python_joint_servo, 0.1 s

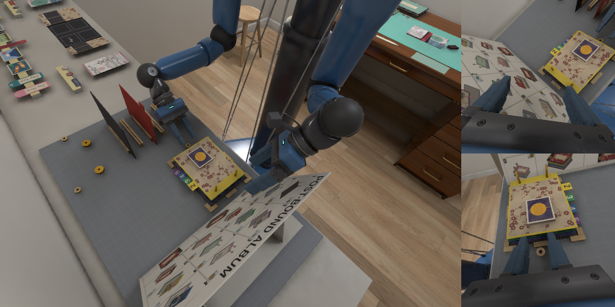R joints -3 -5 99 52 -90 94, 404 -25 63, 0 79 -62, 100 1 0, 34. L joints 29 -15 140 34 -99 104, 399 255 198, 56 -32 -77, -76 -56 -32, 94. Torso joints 717. Base. Camera 651 390 670, -43 -37 -82, -74 67 8
right.servo_j([-0.047, -0.086, 1.724, 0.903, -1.578, 1.646])
right.gripper.move(0.034)
left.servo_j([0.513, -0.266, 2.435, 0.591, -1.732, 1.815])
left.gripper.move(0.094)
torso.move(0.717)
base.move(0.000, 0.000, 0.000)

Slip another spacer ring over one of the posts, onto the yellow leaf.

right.servo_j([-0.047, -0.084, 1.679, 0.901, -1.554, 1.615])
